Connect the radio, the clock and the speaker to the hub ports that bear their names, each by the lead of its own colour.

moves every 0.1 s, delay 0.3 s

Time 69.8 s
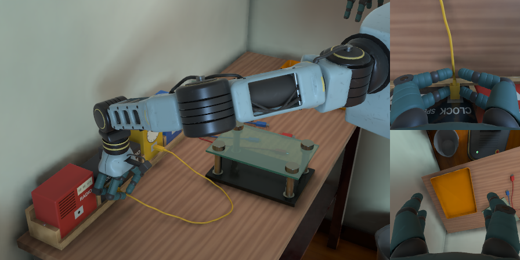C532 R626626634500600500430500429112t519434631i519566631m481566631r481434631e692598609 L456692494500600498447499415007t519512609i519488609m481486611r481514610e504605445

hold
L497499500r500492495
L496499501m500510493
Lr500491495
L496500501
Lr500491494
Lm500511492
Lr500490494
hold
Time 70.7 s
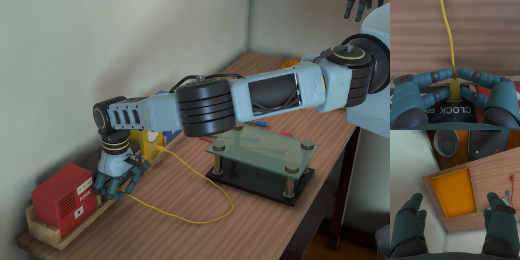C532 R626626634500600500430500429112t519434631i519566631m481566631r481434631e692598610 L456692494500600498447499415007t519512609i519488609m481486610r481514610e504605445

L498500500r500490493
L499500499t500506500i500493500m500506492r500496494
Lt500509500i500491500m500502493r500499494
Lm500501493r500500494
Lt500504500m500500494r500501496
L501498499m500500496r500502498
Lm500499498r500502500
L502497499m500499500r500503501
L503491498m500498502r500504503
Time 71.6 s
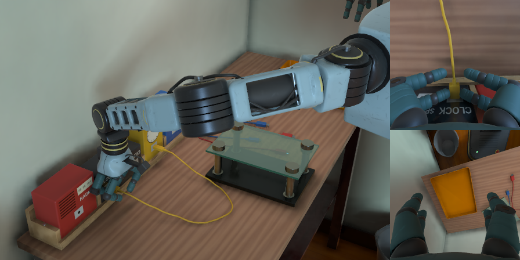C532 R625626634500600500430500429112t519434631i519566631m481566631r481434631e692598609 L455692495500600498447499415024t519520609i519480609m481484605r481515605e504605445

L507482497m500497504r500504504
L517468495500503500500m500496504
L528458496500507500500t500504500i500496500m500493504r500506502
L538455502501516500500
L544460511501526500500
